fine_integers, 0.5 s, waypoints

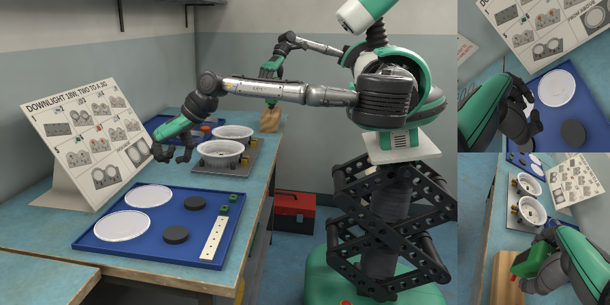R 430 -257 959, 1 0 -100, 46 89 0, 64, tips 15 8 124, 21 86 125, 4 87 125, -12 87 122, -27 89 109. L 574 477 904, 0 0 -100, -98 -18 1, 4, tips 17 -33 106, 18 -61 108, 7 -43 74, -10 -40 66, -21 -39 60. Base. Camera 263 1178 1229, 22 -91 -36, -97 -24 0
42953,-25734,95931,7365,30451,-33,6358,1494,786,12425,2063,8629,12536,410,8659,12520,-1247,8698,12163,-2728,8950,10910,57449,47724,90398,24079,-20104,-36,420,1741,-3289,10640,1789,-6106,10823,661,-4312,7388,-973,-4028,6575,-2107,-3875,5952,0,0,0

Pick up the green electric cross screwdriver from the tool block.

42923,-25737,95924,7317,30460,-28,4685,1506,1617,12428,2059,7662,12537,414,7696,12524,-1244,7733,12165,-2718,8031,10923,57373,47681,90421,24079,-20104,-36,492,1744,-3298,10640,1779,-6082,10810,657,-4323,7410,-979,-4023,6565,-2167,-3943,5864,-1,0,0
